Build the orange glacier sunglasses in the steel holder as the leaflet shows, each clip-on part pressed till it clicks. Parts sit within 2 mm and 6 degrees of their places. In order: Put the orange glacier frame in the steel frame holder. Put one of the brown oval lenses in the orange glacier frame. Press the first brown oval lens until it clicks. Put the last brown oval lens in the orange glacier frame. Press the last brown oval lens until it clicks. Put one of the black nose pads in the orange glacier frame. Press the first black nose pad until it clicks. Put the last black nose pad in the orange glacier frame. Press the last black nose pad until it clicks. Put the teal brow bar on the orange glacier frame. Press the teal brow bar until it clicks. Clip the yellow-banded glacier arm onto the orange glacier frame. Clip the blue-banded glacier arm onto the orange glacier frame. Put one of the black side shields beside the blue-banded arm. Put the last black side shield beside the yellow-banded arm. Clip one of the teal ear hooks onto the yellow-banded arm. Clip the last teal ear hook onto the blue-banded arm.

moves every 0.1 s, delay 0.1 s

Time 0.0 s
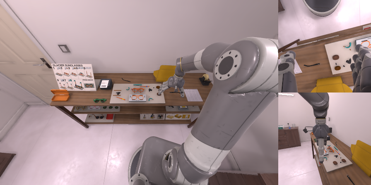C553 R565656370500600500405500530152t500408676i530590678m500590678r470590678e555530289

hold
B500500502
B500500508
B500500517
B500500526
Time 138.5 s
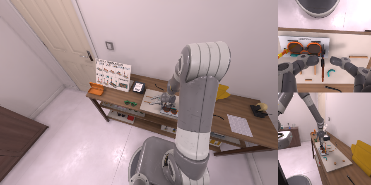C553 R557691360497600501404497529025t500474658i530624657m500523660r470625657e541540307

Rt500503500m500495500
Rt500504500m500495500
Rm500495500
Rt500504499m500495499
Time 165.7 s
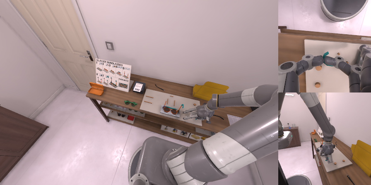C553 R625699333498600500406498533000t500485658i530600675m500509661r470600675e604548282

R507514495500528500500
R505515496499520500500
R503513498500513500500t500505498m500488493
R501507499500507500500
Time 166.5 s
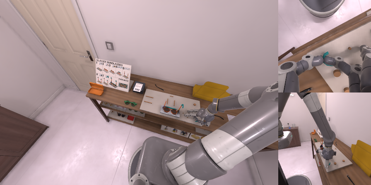C553 R629707330497600500433498574000t500485658i530600675m500508661r470600675e606552287

R499510500499500500500
R500510500
R500508500
R500506500
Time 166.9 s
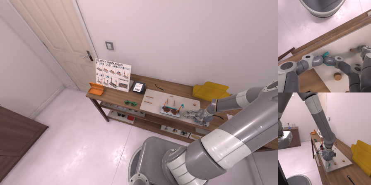C553 R629710330497600500433498574000t500485658i530600675m500508661r470601674e607554289

hold
hold
R499504501
hold
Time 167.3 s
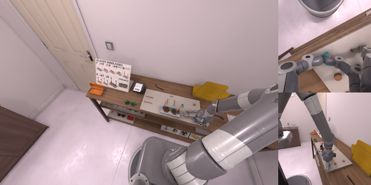C553 R629710331496600501433497574000t500485658i530601674m500508661r470601674e609555288

hold
R500500501500500500500m500488492
hold
hold
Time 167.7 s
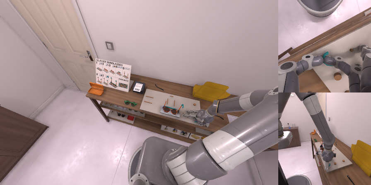C553 R629710330495600503433494574000t500485658i530600675m500508661r470600674e610555286

hold
hold
hold
R500500500500500500500
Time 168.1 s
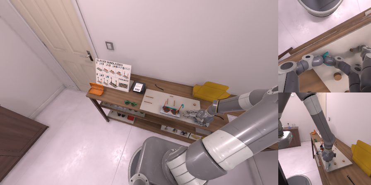C553 R629710331496600502433495574000t500485658i530600675m500508661r470600674e609555287

hold
hold
hold
R500502500498500499500t500504498m500489492
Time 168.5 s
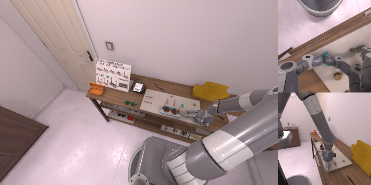C553 R629710330495600503433495574000t500485658i530600675m500508661r470600674e609555286

R500504500496500498500t500502499m500495497
Rt500499500m500501500
R499503500t500498500m500502500
R499500500t500496500m500503500
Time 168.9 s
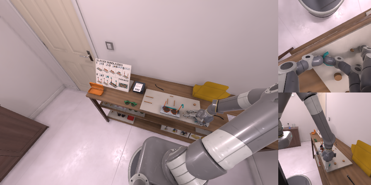C553 R629710331496600501433497574001t500484658i530601674m500508661r470602674e609555288

R499495500t500495500m500505500
R499490500t500491500i500506496m500512500r500506497
R500485500t500485501i500514491m500518499r500515490
R500481500500493500500t500489501i500519487m500514499r500513491
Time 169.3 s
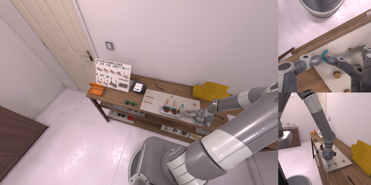C553 R629707330497600500433498574015t500478658i530603673m500517661r470605672e607553288

R500479501501485500500t500494500i500516489
R500479503501477500500i500511491r500515488
R499481505502470500500t500500499i500506494
R499487506503466500500i500503497r500512490
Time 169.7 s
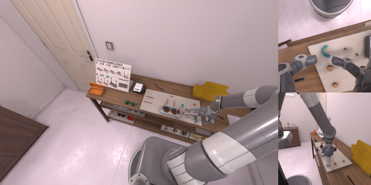C553 R629698332497600501415497552034t500470658i530621660m500528660r470616665e605548282

R500492506503464499500i500503497
R499498507503463499500i500503497r500502498
R499502507504463500500i500503497
R500506506504463499500i500503497
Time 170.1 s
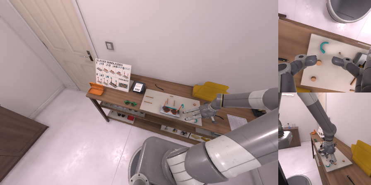C553 R628695334497600504400497498035t500470658i530618663m500528660r470624657e607548276

R500510505504464499500i500507494
R499512506503467499500
R499512505503472499500
R499511503503479499500
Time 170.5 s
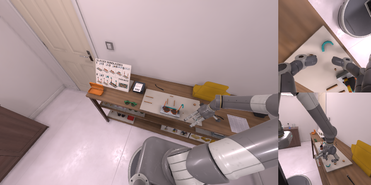C553 R628700337495600507415500447035t500470658i530623659m500528660r470625657e614553272

R500509502502486499500
R500505501501493499500
hold
hold
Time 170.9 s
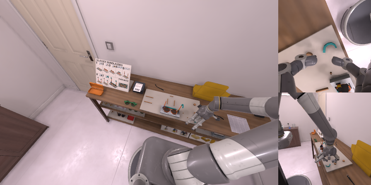C553 R628703338495600508427502432035t500470658i530625657m500528660r470625657e617557272

hold
R501505499500502501500t500505500m500495500
R501510499500503502500
R501513499500503502500m500495500
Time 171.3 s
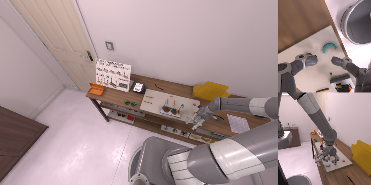C553 R628704337494599508425501434031t500472658i530625657m500526660r470625657e618557272

R501513500t500503500m500495500
R500512500499501500500t500503500m500495500
R500510500m500495500
R500507500500500500500t500503500m500495500
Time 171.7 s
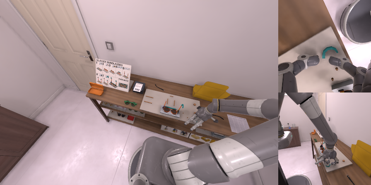C553 R628710337493599508424500435021t500475658i530625657m500520660r470625657e621561274

R500504499t500504500m500495500
Rt500504500m500495500
Rt500504500m500495500
Rt500504500m500495500
